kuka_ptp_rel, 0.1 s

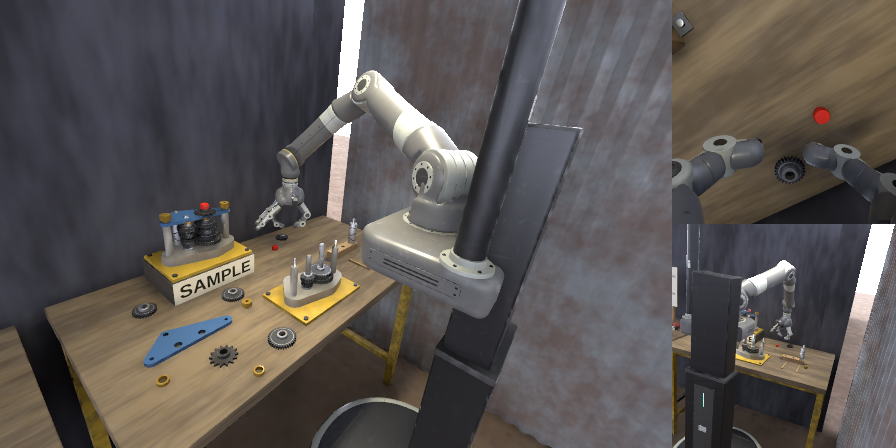R joints 29 60 28 81 -48 56 -62, 680 -125 99, -2 0 -100, 55 83 -1, 34, tips 0 -30 158, 30 125 156, 0 28 161, -30 125 157. Torso joints 872. Base. Camera -159 665 589, 56 -74 -37, -77 -63 9

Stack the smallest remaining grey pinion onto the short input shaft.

PTP_REL {A1 -0.66, A2 3.65, A3 0.41, A4 -6.38, A5 -1.08, A6 2.98, A7 -7.93}
GRIP(34.6)
